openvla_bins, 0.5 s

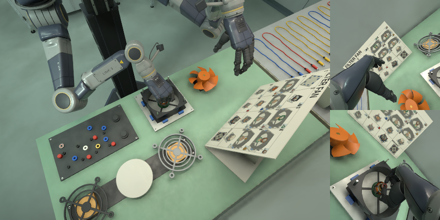R -5 -50 745, 0 47 88, 77 56 -30, 6, tips 18 32 107, 18 61 108, 6 44 63, -10 42 56, -22 42 51. L 210 -169 587, 0 47 88, -51 -76 40, 96, tips 15 12 123, 21 -106 124, 4 -106 125, -13 -107 122, -28 -104 102. Base. Camera 680, 0 -47 -88

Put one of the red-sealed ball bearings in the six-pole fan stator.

127 129 128 128 128 128 0 128 128 128 128 128 128 128 128 128 128 128 128 128 128 128 128 128 128 128 128 128 255 128 128 128 128 128 128 128 128 128 128 128 128 128 128 128 128 128 128
